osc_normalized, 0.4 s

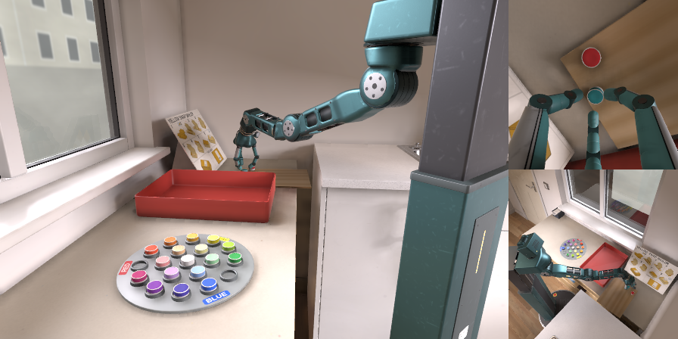R 756 -18 869, 13 -3 -99, -98 18 -13, 38, tips 0 -27 152, 24 14 152, -24 14 152. Base. Camera -394 735 1239, 79 -55 -27, -58 -82 -1

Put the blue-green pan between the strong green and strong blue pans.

[-0.002, 0.000, -0.103, 0.000, 0.000, 0.000, 0.48, 0.000, 0.000, 0.000, 0.000, 0.000, 0.000, 0.000, 0.000, 0.000, 0.000, 0.000, 0.000]
